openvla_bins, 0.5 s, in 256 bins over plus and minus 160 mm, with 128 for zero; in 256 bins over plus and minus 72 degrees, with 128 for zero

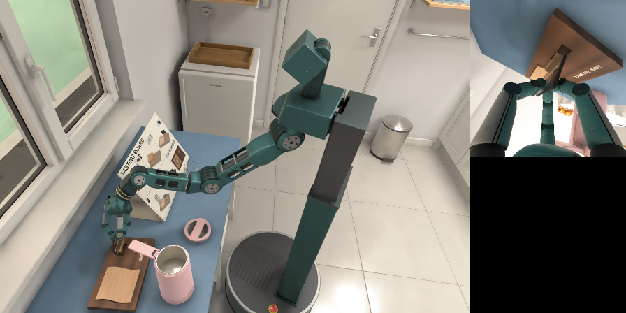R -431 296 1087, -7 99 8, 100 7 1, 2, tips 0 -12 152, 7 4 149, -7 4 149. Base. Camera 1074, 4 -74 -67

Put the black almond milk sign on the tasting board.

129 129 130 128 129 128 0 128 128 128 128 128 128 128 128 128 128 128 128
